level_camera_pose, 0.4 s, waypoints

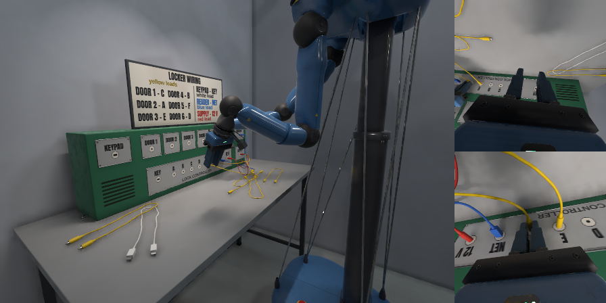R -72 255 1202, -28 94 20, -58 0 -82, 11. L -63 169 753, -34 88 33, -70 0 -72, 30. Base. Camera 1157, 0 17 99, 100 2 0
R482564551472594520442500418011 L484542438466588533430500428030 B500500500

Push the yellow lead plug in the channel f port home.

R482564551472594520442500418000
